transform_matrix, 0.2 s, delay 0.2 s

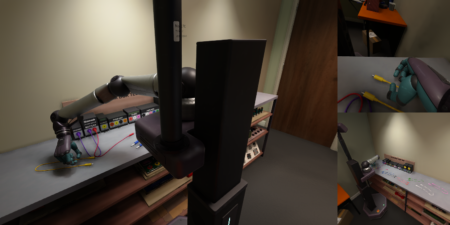R 418 372 30, -17 -30 -94, -88 47 0, 9, tips 17 29 105, 18 63 107, 6 43 73, -10 40 65, -21 39 59. Base. Camera -328 346 515, 76 -52 -38, -58 -82 -3
matrix: -0.445 -0.880 -0.166 0.418 -0.826 0.475 -0.304 0.372 0.346 0.002 -0.938 0.030; gripper: 0.009; thumb: 0.017 0.029 0.105; index: 0.018 0.063 0.107; middle: 0.006 0.043 0.073; ring: -0.010 0.040 0.065; little: -0.021 0.039 0.059
base: 0.000 0.000 0.000

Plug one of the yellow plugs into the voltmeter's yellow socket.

matrix: -0.445 -0.880 -0.166 0.407 -0.826 0.475 -0.304 0.353 0.346 0.002 -0.938 0.019; thumb: 0.018 0.030 0.107; index: 0.018 0.065 0.108; middle: 0.006 0.043 0.074; ring: -0.010 0.041 0.066; little: -0.021 0.039 0.060
